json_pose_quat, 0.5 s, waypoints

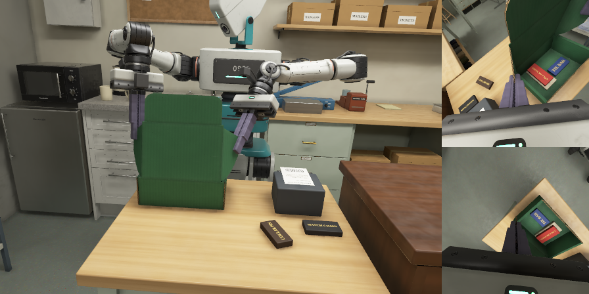R 612 -257 176, 22 0 -97, -58 81 -13, 2. L 606 10 151, 64 -31 -70, -55 -82 -13, 2. Base. Camera 1373 21 417, -94 -6 -32, -8 100 3
{"right": {"position": [0.612, -0.257, 0.176], "rotation": [0.108, -0.309, 0.944, -0.033], "gripper": 0.002}, "left": {"position": [0.606, 0.010, 0.151], "rotation": [0.051, 0.875, -0.293, 0.382], "gripper": 0.002}, "base": [0.000, 0.000, 0.000]}

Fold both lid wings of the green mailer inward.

{"right": {"position": [0.594, -0.233, 0.166], "rotation": [0.167, -0.037, 0.985, -0.004], "gripper": 0.000}, "left": {"position": [0.589, -0.022, 0.140], "rotation": [0.003, 0.895, -0.025, 0.445], "gripper": 0.000}, "base": [0.001, 0.000, 0.000]}
